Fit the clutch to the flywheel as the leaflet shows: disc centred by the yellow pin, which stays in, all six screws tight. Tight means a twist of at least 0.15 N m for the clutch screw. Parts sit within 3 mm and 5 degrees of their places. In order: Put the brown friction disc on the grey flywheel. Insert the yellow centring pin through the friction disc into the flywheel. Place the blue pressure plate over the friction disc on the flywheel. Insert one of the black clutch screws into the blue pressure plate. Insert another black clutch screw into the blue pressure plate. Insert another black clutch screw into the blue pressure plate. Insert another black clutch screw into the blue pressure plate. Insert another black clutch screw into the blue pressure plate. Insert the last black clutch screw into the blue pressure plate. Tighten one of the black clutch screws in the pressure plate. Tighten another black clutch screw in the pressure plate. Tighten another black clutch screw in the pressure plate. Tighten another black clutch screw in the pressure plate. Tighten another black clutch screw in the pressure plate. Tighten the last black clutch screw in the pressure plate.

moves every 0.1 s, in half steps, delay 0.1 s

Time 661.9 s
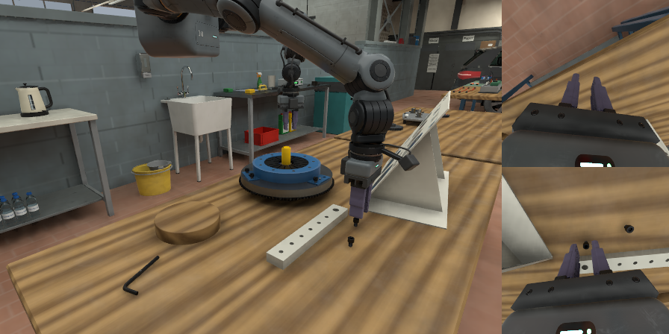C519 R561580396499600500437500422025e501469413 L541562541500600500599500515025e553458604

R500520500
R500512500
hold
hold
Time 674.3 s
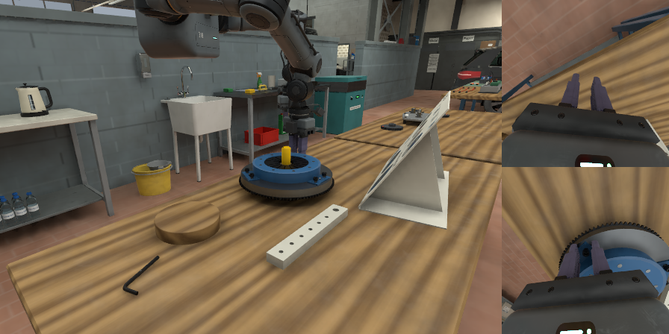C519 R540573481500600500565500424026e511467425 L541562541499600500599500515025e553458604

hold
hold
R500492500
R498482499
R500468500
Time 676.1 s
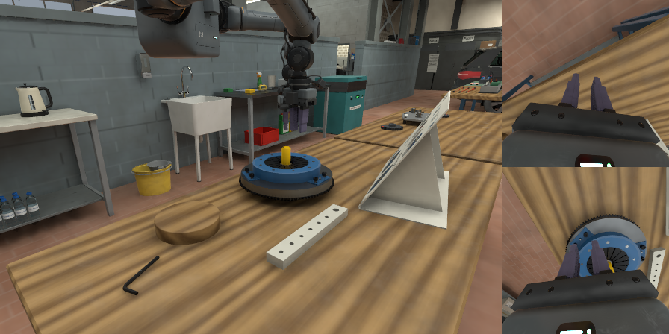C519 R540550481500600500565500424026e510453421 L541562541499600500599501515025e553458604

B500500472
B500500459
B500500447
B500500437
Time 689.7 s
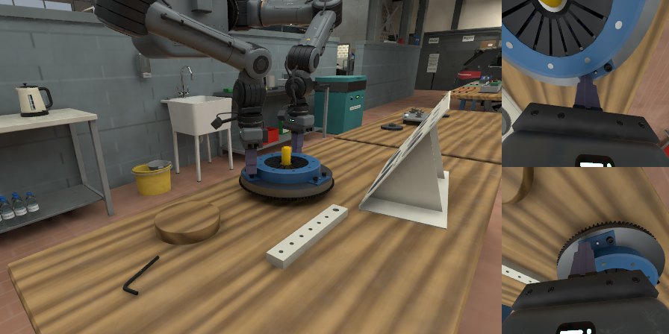C519 R501571440500600500475500597000e445470405 L539570481500600500430499572000e570458532

R499502502500384500500 L500502500500384500500
R500500500500382500500e514470502 L499502502500382500500e503526514
R501500498500384500500 L500500500500384500500
R500500500500384500500e517468505 L501500498501384498500
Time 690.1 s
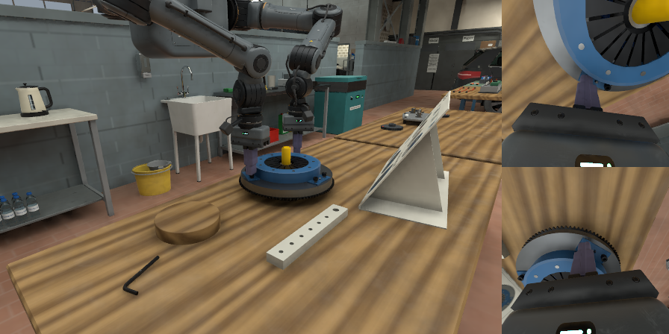C519 R501571440500600500409500541000e448464405 L539571481499600500400499490000e571465536

R499500502500384500500 L500502500501384498500
R500500500500382500500 L500502500500384500500
R500500500500384500500 L499500502500384500500
R500500500500384500500e507484503 L500500500500384500500e499518508
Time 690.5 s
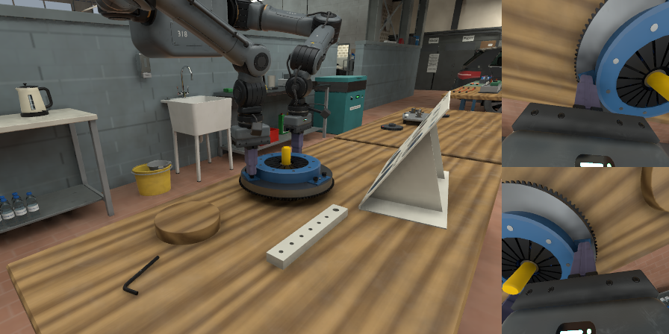C519 R501571440500600500411500454000e451458407 L539571481500600500445500417000e571471539

R500500500500384500500e504492502 L498500499500384500500e500500500
R500500500500384500500e500498500 L500500500501384498500e501498498
R500500500500382500500e498502499 L500500500500382500500e500496496
R500500500500384500500e500498500 L500502500500382500500
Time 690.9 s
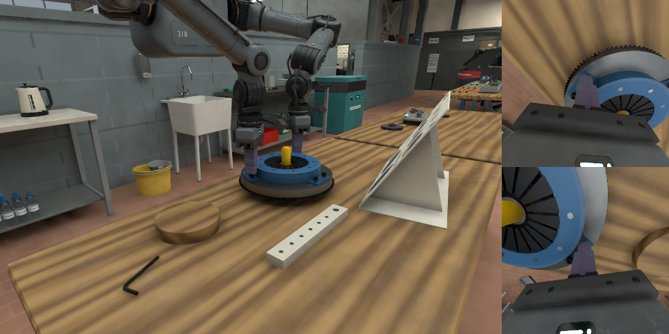C519 R501570440500600500468500405000e453455407 L539570481500600500519500402000e571473540

R500500500500384500500e498502499 L500500500500384500500e499498497
R503500499500384500500e502500501 L500500500500384500500e499498497
R503500499500384500500e500502500 L499500497500384500500e499498497
R502500501500384500500 L501500498500384500500e499502497
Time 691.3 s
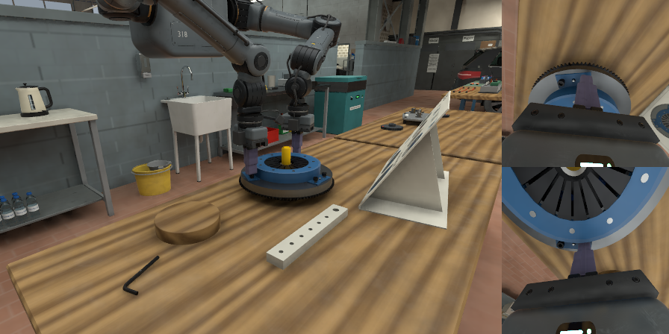C519 R501570440500600499563500422000e453456407 L539570481500600500593500463000e571473540

R500502500500382500500e502500501 L499500497500382500500
R502502501500382500500 L500504500500382500500
R497506501501400503500 L499508502500400500500e495520507
R500508500500482500500 L500508500500482500500
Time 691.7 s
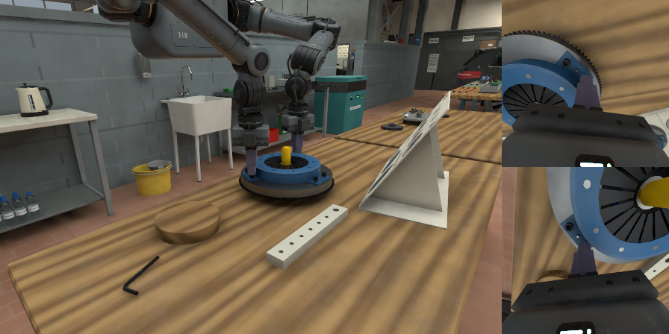C519 R501571440500600500600500501000e454455408 L539571480500600500587500550000e571476541

R503510499500570500500 L501508498500570500500
R498508499500610500500 L501508498500610500500
R498508499500618500500 L500508500500618500500e503476488
R498508499500620500500 L500508500500620500500e502472486
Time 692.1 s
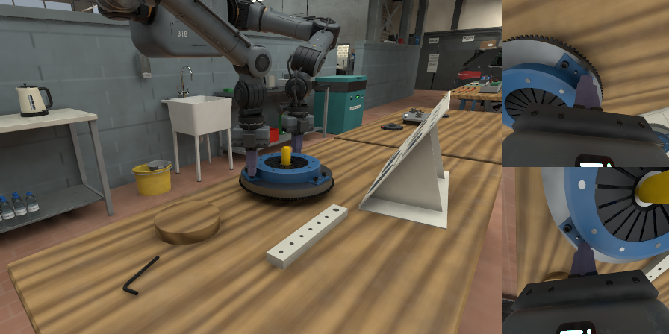C519 R502571440500600500596500473000e453457407 L539571480500600500597500524000e571475540

R498508499500618500500 L500508500500620500500e500474485
R497508501500618500500 L500508500500620500500
R499508502500620500500 L500508500500620500500
R499508502500618500500e491528501 L499508502498618499500
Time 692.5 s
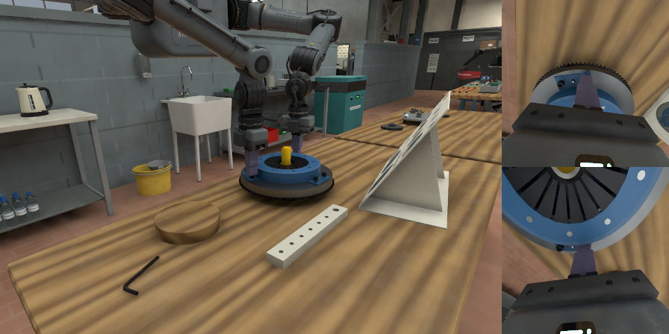C519 R502571440500600500549500413000e448464406 L539571480500600500586500448000e571468537

R499508502500618500500e490518498 L499508502498618499500
R499508502500618500500e489524500 L499508502500620500500
R500508500500618500500e487532501 L499508502500620500500
R502508501500618500500e487530501 L499508502500618500500
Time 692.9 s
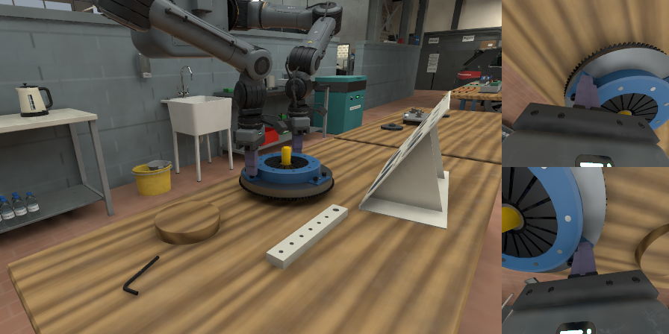C519 R501571440500600500453500412000e446469405 L539571480500600500502500400000e571462534

R502508501500620500500 L499508502501618498500
R502508501500620500500 L501508503500618500500
R498508499500618500500e496512500 L501508503500620500500e493494495
R498508499500618500500e497504501 L501508503500620500500e503506499
